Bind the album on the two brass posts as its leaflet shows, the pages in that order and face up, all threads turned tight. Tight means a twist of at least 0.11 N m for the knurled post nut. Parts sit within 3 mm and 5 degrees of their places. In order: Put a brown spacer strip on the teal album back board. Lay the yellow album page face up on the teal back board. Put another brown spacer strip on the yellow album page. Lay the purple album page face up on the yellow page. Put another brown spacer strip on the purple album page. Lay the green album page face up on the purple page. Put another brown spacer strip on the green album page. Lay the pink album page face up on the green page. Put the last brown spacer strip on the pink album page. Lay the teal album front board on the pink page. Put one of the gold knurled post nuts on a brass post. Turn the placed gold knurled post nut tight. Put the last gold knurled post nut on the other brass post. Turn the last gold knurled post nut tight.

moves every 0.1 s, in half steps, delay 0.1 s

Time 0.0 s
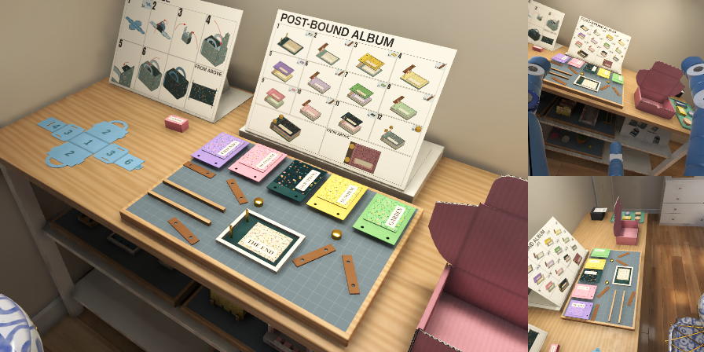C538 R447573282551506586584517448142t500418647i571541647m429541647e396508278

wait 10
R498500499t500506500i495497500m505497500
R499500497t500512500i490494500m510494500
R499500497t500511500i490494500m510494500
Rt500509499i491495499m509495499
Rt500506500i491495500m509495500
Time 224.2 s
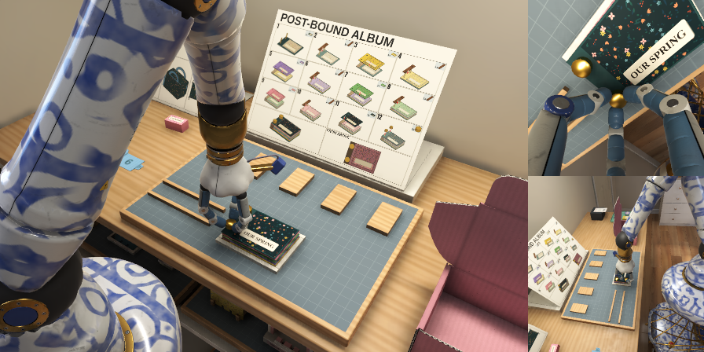C538 R481642398500600500467500406015t500486647i515509647m487507646e478517345

hold
R500498500
hold
hold
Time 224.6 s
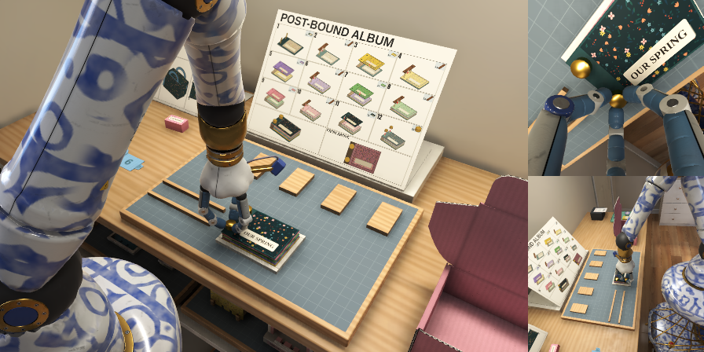C538 R481642398500600500467501406015t500486646i515508647m487508646e478517346

hold
hold
hold
R500500500499532502500
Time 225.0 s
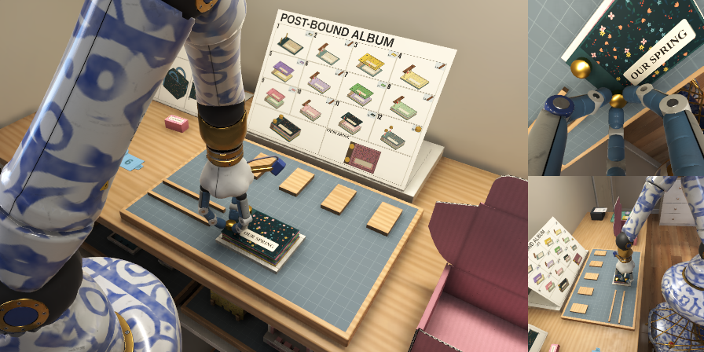C538 R481642398500600500467501406015t500486646i515508647m487508646e478517345

R502500501499566502500
R502500501500594500500
R503500499500608500500
R503500499500616500500t500507497i490496496m506495497
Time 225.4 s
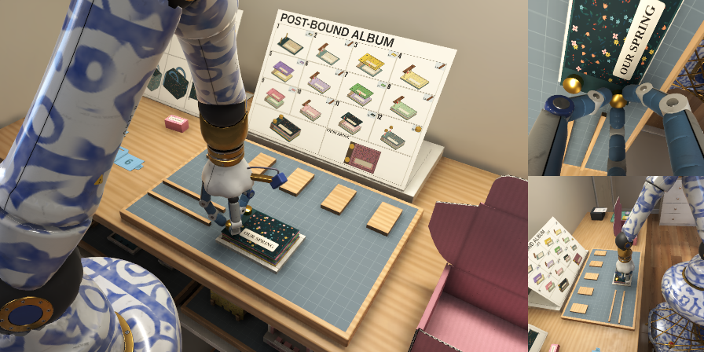C538 R481642399500600500424500436015t500486646i516507647m488509646e475516347

R503500499500618500500
R503500499500620500500
R501500498499620502500
R501500498499618502500
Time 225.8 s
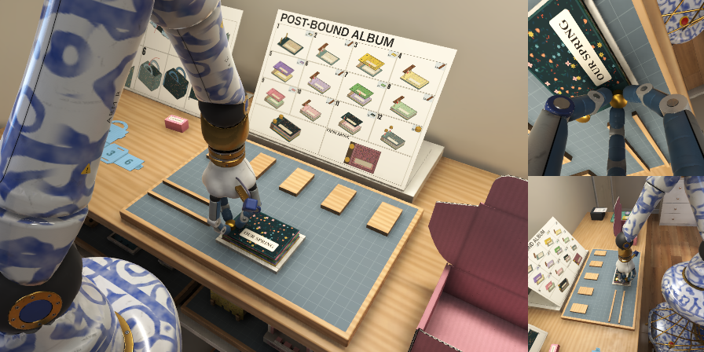C538 R482642398500600500402500518015t500487646i516508647m487509646e469514351

R501500498500620500500m506494497
R501500498500618500500
R498500499500620500500
R498500499500620500500
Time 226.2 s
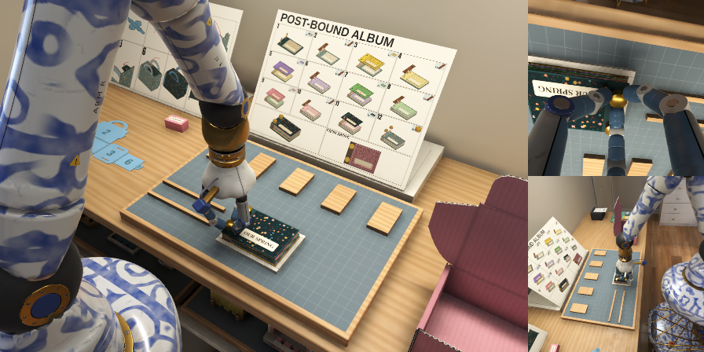C538 R482642398500600500452500588015t500487646i516508647m487508646e464513354

R498500499500618500500
R498500499500620500500
R498500499500618500500
R498500499500618500500
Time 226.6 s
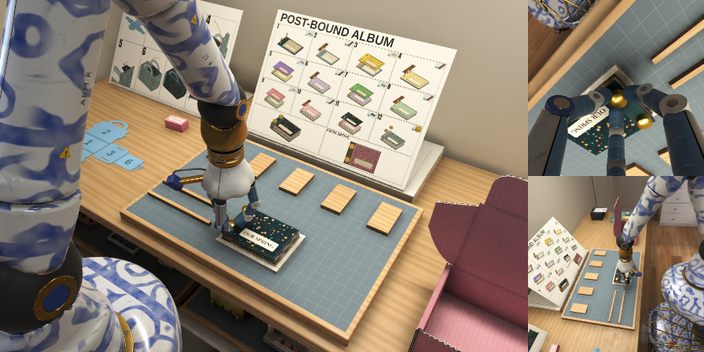C538 R481642397500600500537500593015t500486647i516508647m487508646e458513357

R498500499500620500500
R500500500500620500500t501507497i489496495
R500500500500620500500
R497500501500620500500
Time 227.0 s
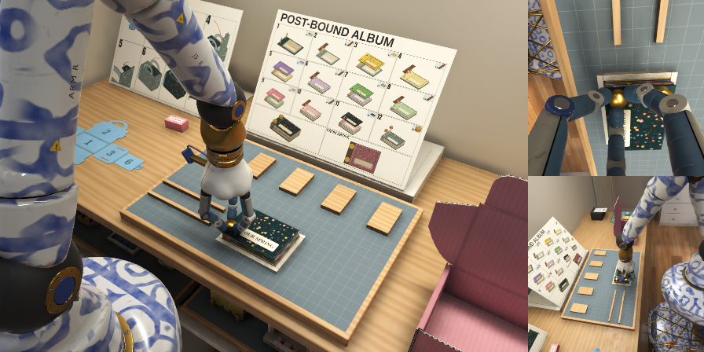C538 R481642397500600499596500529015t500486647i516509647m487508646e453513361

R497500501500618500500
R500500500501618498500
R500500500501620498500
R500500500500618500500
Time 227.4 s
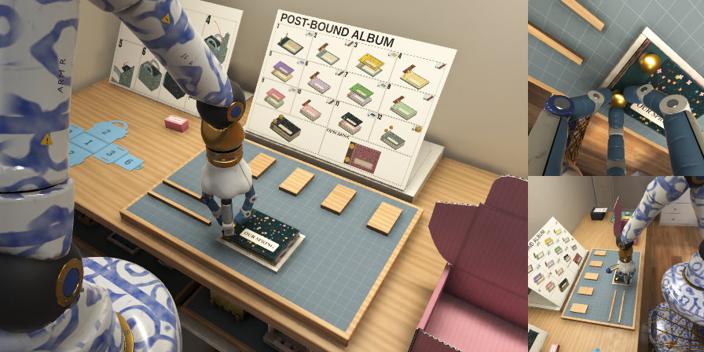C538 R481642398500600500583500445015t500487647i515509647m487508646e447514364

R500500500500620500500
R500500500500620500500
R501502498500618500500
R501500498500620500500
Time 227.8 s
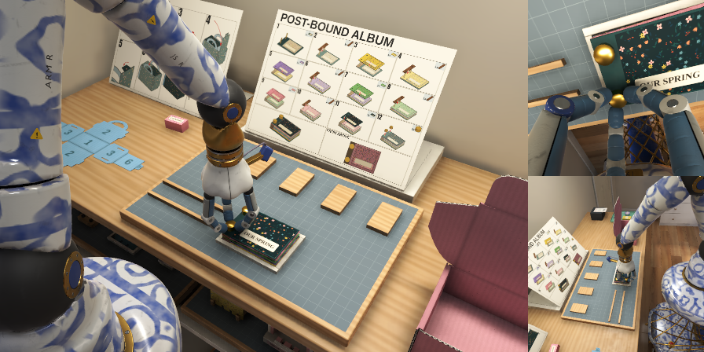C538 R481642398499600500510500400015t500486647i515509647m487508646e441515368

R502500497500620500500
R502500497500620500500
R501502498498612499500i491495496e457524531
R501500498498568499500
